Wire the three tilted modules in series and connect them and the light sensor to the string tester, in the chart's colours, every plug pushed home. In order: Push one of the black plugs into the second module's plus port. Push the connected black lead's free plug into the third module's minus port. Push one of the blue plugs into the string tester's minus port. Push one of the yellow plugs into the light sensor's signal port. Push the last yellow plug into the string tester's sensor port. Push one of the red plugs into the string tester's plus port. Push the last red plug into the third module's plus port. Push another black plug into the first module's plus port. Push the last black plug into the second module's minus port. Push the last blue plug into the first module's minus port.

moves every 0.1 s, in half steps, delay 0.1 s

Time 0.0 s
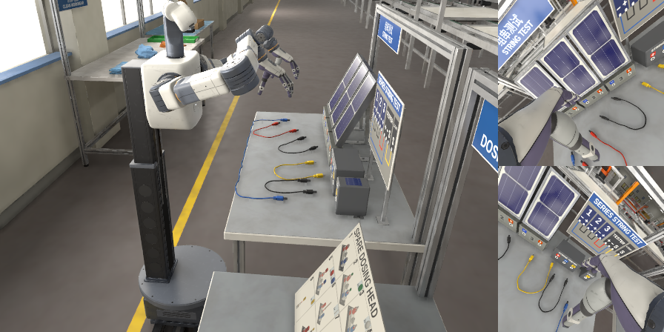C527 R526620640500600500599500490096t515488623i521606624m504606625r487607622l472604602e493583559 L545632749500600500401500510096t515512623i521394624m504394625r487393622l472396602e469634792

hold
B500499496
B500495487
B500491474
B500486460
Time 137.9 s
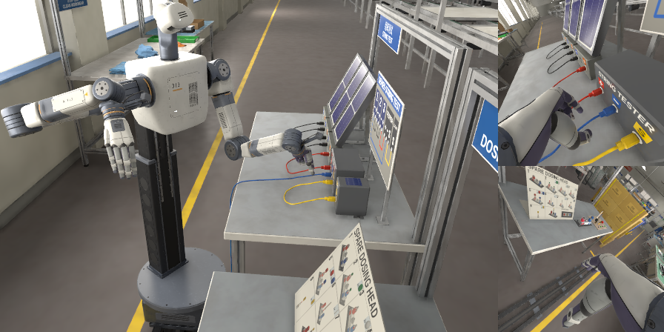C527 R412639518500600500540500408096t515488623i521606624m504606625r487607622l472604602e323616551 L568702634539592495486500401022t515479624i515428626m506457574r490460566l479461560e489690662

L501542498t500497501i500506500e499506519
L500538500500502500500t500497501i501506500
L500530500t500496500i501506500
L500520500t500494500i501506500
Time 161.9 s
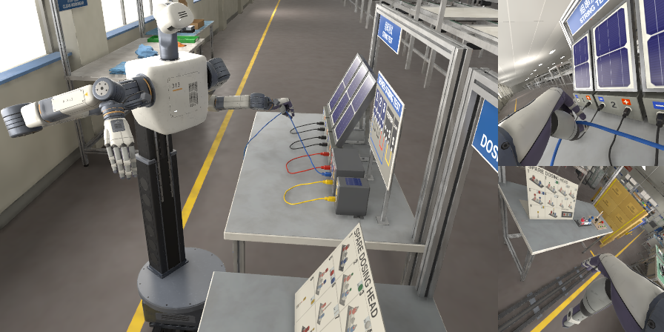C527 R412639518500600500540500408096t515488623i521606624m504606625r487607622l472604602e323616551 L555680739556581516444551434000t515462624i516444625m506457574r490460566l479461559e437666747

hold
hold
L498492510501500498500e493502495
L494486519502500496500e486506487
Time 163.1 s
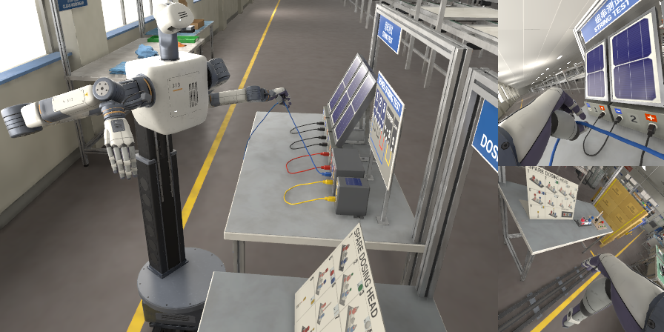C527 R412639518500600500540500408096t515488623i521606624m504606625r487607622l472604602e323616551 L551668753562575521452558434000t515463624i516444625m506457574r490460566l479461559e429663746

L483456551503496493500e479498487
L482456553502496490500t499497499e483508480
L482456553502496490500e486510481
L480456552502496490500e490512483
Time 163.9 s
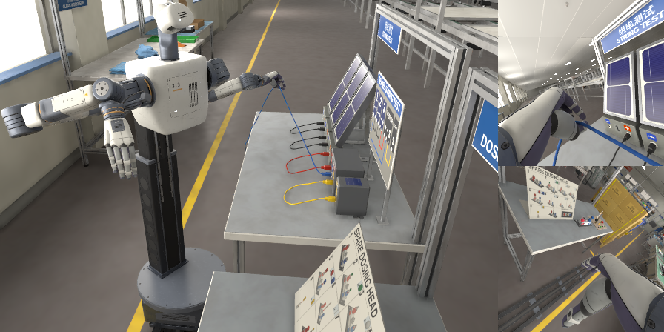C527 R412639517500600500540500408096t515488623i521606624m504606625r487607622l472604602e323616551 L545651772569567527462565434000t515462624i516444625m506457574r490460566l479461559e424664741

L476454546503496493500e500506494
L476454546500498494500e501504498
L476456546500498496500t500499499e504502502
L474454546e507500505
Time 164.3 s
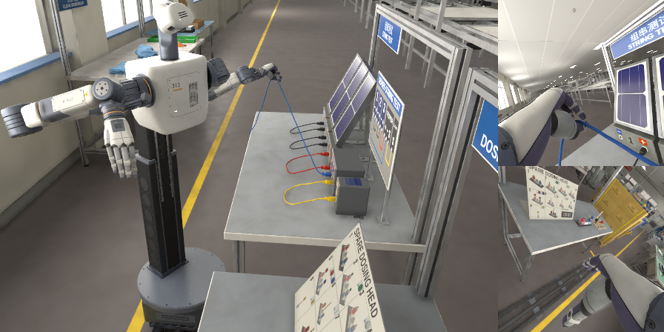C527 R412639518500600500540500408096t515488623i521606624m504606625r487607622l472604602e323616551 L541642781572563530467568435000t515461624i516444625m506457574r490460566l479461559e424665739

L475452544e510500508
L474454546e515502511
L475454544t499498500e521502513
L477454545e526504515
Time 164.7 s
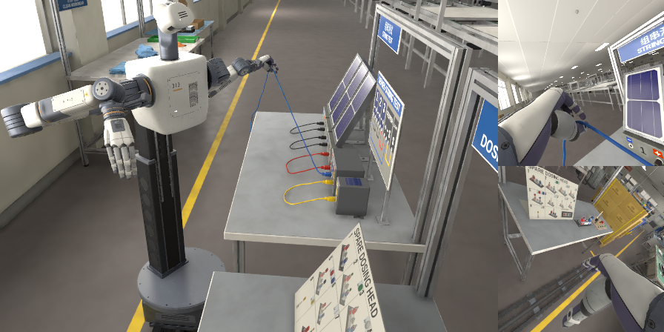C527 R412639517500600500540500408096t515488623i521606624m504606625r487607622l472604602e323616551 L536633789572562530468569434000t515463624i516444625m506457574r490460566l479461559e426666741

L482454547t499497500e535504519
L488456549e547506522
L497458553e549500527
L505462554e539484536
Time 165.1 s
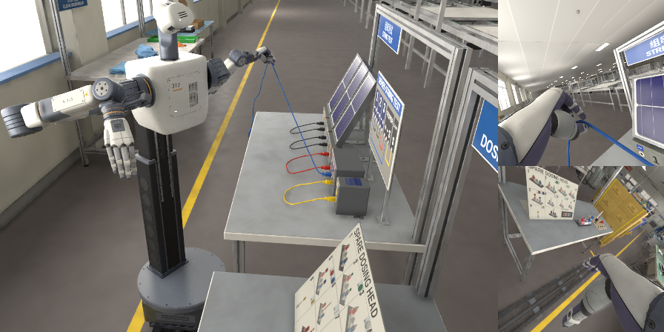C527 R412639517500600500540500408096t515488623i521606624m504606625r487607622l472604602e323616551 L532624798572562530468568434000t515463625i516444625m506457574r490460566l479461559e432667744

L519466553
L531472550
L544482545t500497498
L550490541
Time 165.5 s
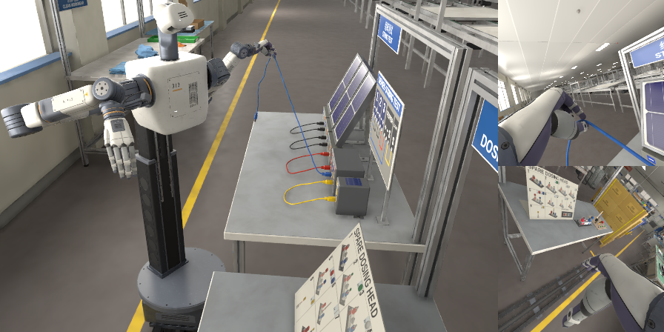C527 R412639518500600500540500408096t515488623i521606624m504606625r487607622l472604602e323616551 L536617808572562530468568434000t515462625i516444625m506457574r490460566l479461559e440662751

L556496537
L558500531
L560502527
L561502526
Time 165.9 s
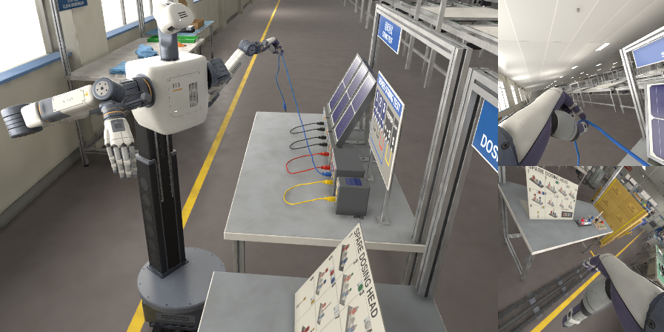C527 R412639518500600500540500408096t515488623i521606624m504606625r487607622l472604602e323616551 L546616815572563530468568434000t515462624i516444625m506457574r490460566l479461559e449659757

L562502522t499497500
L563502520
L565502516
L565504516
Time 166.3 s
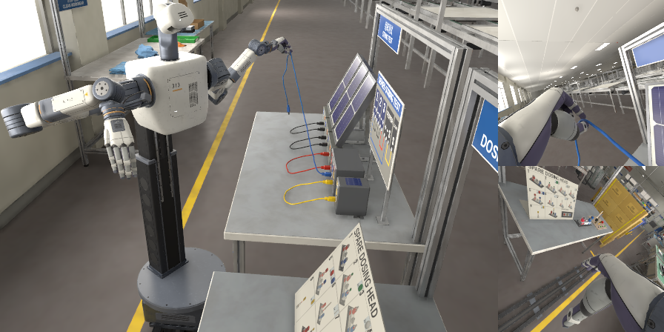C527 R412639518500600500540500408096t515488623i521606624m504606625r487607622l472604602e323616551 L559617820572563530468568434000t515462624i516444625m506457574r490460566l479461559e459656760

L564504514
L564504512t500498499
L562504509
L558504507
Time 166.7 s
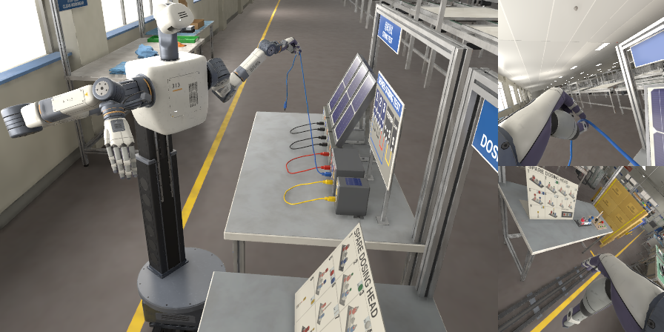C527 R412639518500600500540500408096t515488623i521606624m504606625r487607622l472604602e323616551 L572618822572563530468568434000t515462624i516444625m506457574r490460566l479461559e470654761

L552504507
L543504505
L531502504
L521502502
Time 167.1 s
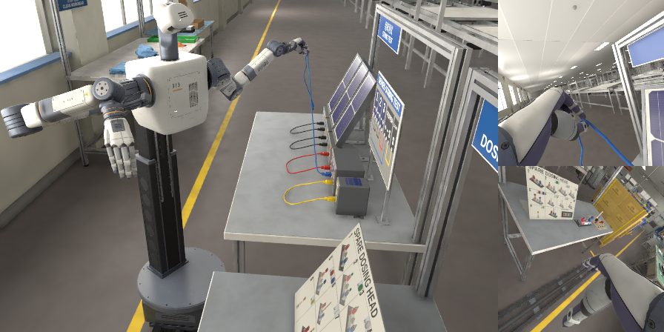C527 R412639518500600500540500408096t515488623i521606624m504606625r487607622l472604602e323616551 L582619823572562530468568434000t515462624i516444625m506457574r490460566l479461559e478652762

L512500503
L504500502
hold
hold
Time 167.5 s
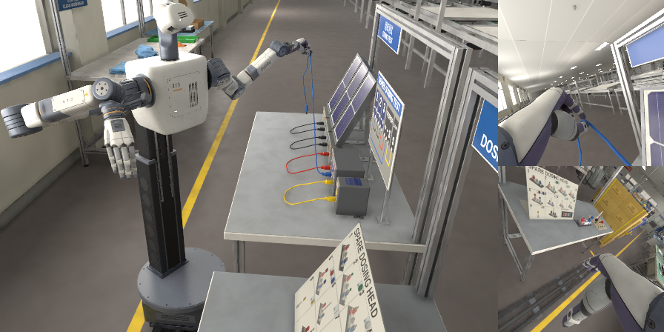C527 R412639518500600500540500408096t515488623i521606624m504606625r487607622l472604602e323616551 L585619824572562530468568434000t515462624i516444625m506457574r490460566l479461559e481651761

Lt499497500
hold
hold
Lt500496499
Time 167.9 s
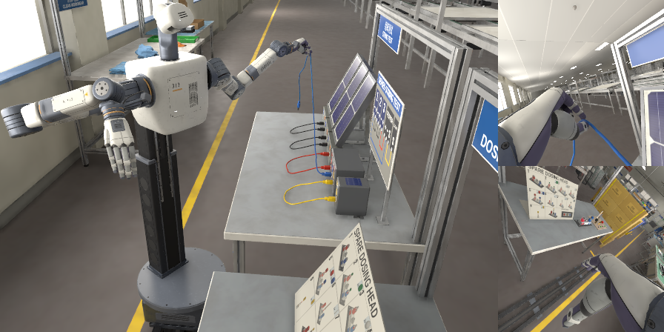C527 R412639518500600500540500408096t515488623i521606624m504606625r487607622l472604602e323616551 L585619824572562530468568434000t515463625i516444625m506457574r490460566l479461559e481651761

hold
hold
hold
hold
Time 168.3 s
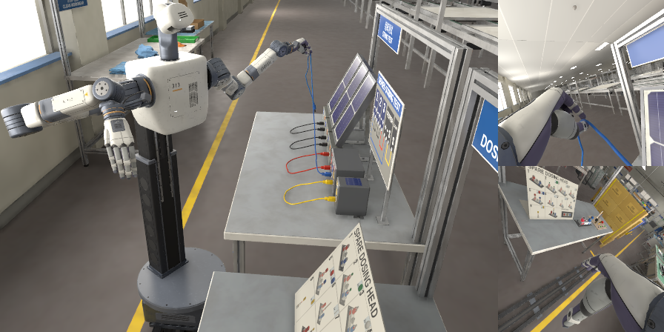C527 R412639518500600500540500408096t515488623i521606624m504606625r487607622l472604602e323616551 L585619824572562530468568434000t515462625i516444625m506457574r490460566l479461559e481651761

Lt500497499
hold
hold
Lt500498499
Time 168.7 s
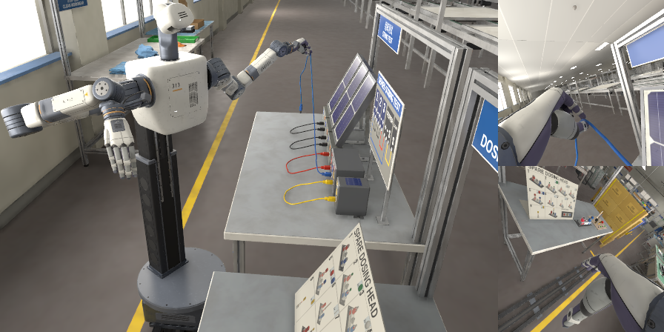C527 R412639518500600500540500408096t515488623i521606624m504606625r487607622l472604602e323616551 L585619824572562530468568434000t515462625i516444625m506457574r490460566l479461559e481651761

hold
hold
hold
hold
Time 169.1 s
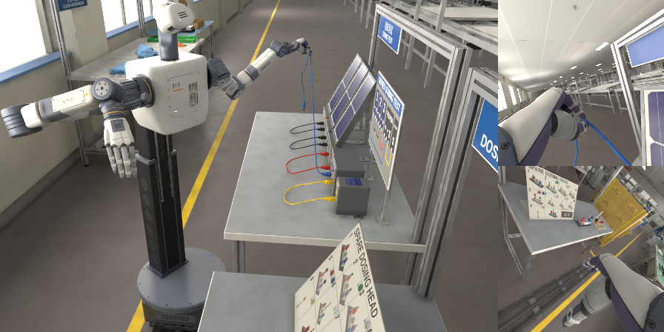C527 R412639518500600500540500408096t515488623i521606624m504606625r487607622l472604602e323616551 L585619824572562530468568434000t515462624i516444625m506457574r490460566l479461559e481651761

hold
hold
hold
hold
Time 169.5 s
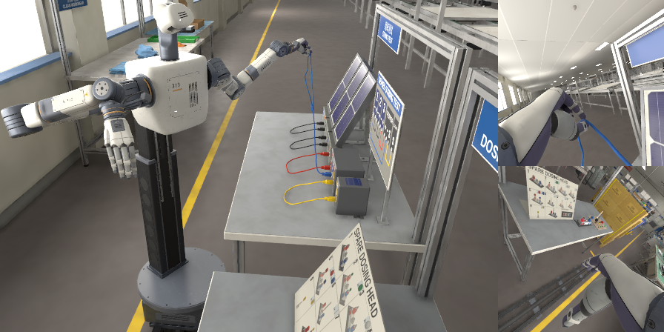C527 R412639518500600500540500408096t515488623i521606624m504606625r487607622l472604602e323616551 L585619824572562530468568434000t515462624i516444625m506457574r490460566l479461559e481651761

hold
hold
hold
hold
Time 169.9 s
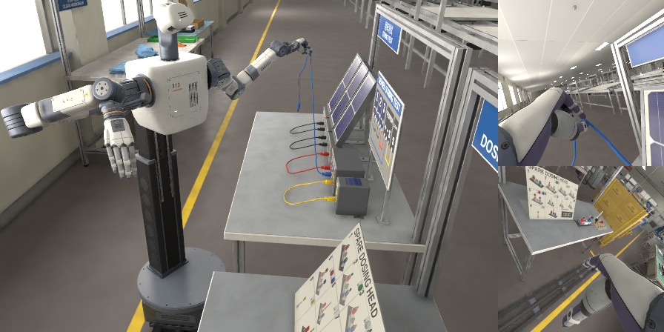C527 R412639518500600500540500408096t515488623i521606624m504606625r487607622l472604602e323616551 L585619824572562530468568434000t515462624i516444625m506457574r490460566l479461559e481651761

hold
hold
hold
hold
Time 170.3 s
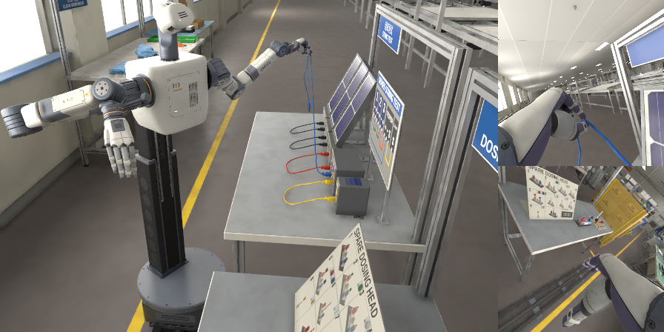C527 R412639518500600500540500408096t515488623i521606624m504606625r487607622l472604602e323616551 L585619824572562530468568434000t515462624i516444625m506457574r490460566l479461559e481651761

hold
hold
Lt499498499
hold
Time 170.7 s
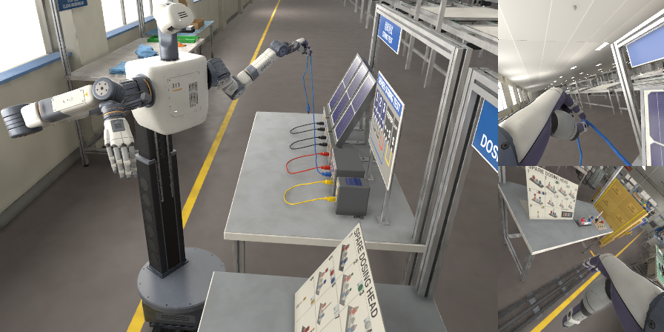C527 R412639518500600500540500408096t515488623i521606624m504606625r487607622l472604602e323616551 L585619824572562530468568434000t515462624i516444625m506457574r490460566l479461559e481651761

hold
hold
Lt500497499
hold
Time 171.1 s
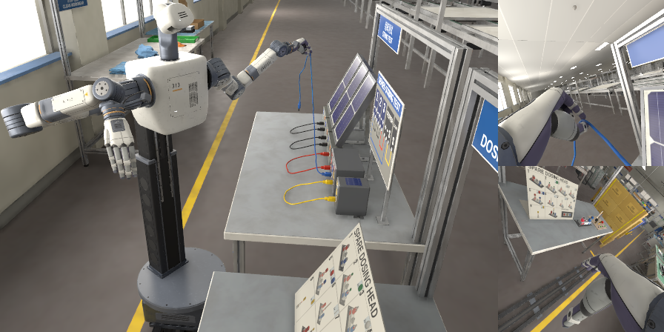C527 R412639518500600500540500408096t515488623i521606624m504606625r487607622l472604602e323616551 L585619824572562530468568434000t515463624i516444625m506457574r490460566l479461559e481651761

hold
hold
hold
Lt500497500
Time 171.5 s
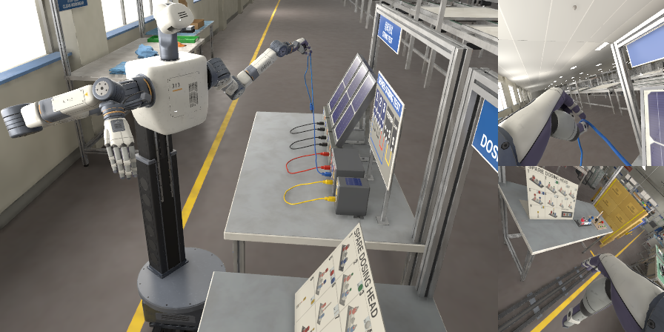C527 R412639518500600500540500408096t515488623i521606624m504606625r487607622l472604602e323616551 L585619824572562530468568434000t515462624i516444625m506457574r490460566l479461559e481651761

hold
hold
hold
hold
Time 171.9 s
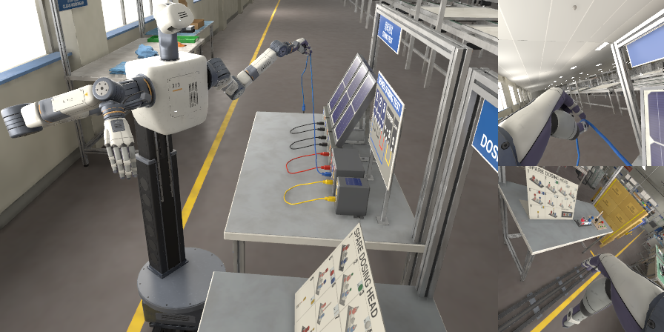C527 R412639518500600500540500408096t515488623i521606624m504606625r487607622l472604602e323616551 L585619824572562530468568434000t515462625i516444625m506457574r490460566l479461559e481651761

hold
hold
Lt500497499
hold
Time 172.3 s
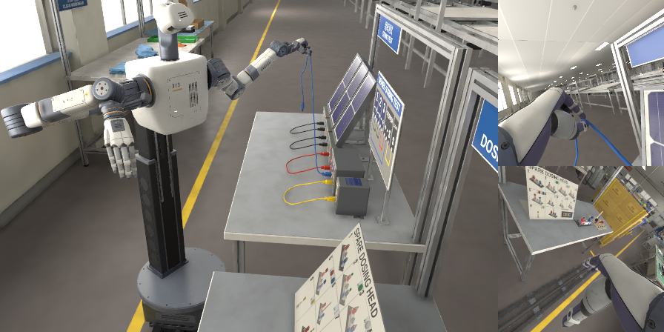C527 R412639518500600500540500408096t515488623i521606624m504606625r487607622l472604602e323616551 L585619824572562530468568434000t515462625i516444625m506457574r490460566l479461559e481651761

hold
hold
Lt500498499
hold
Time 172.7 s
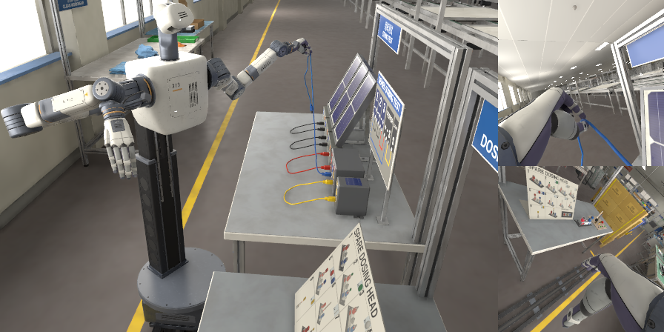C527 R412639518500600500540500408096t515488623i521606624m504606625r487607622l472604602e323616551 L585619824572562530468568434000t515462624i516444625m506457574r490460566l479461559e481651761

hold
hold
hold
hold
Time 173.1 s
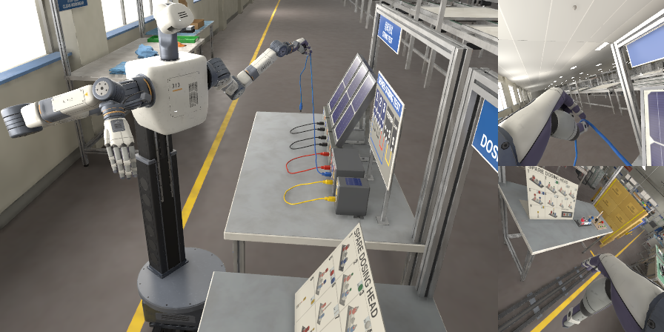C527 R412639518500600500540500408096t515488623i521606624m504606625r487607622l472604602e323616551 L585619824572562530468568434000t515462624i516444625m506457574r490460566l479461559e481651761

hold
hold
hold
hold
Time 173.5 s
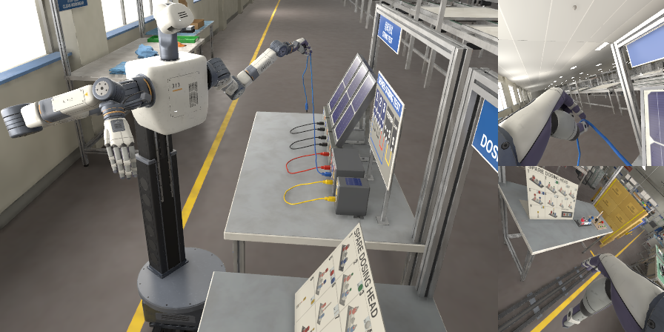C527 R412639518500600500540500408096t515488623i521606624m504606625r487607622l472604602e323616551 L585619824572562530468568434000t515462624i516444625m506457574r490460566l479461559e481651761

hold
hold
hold
hold
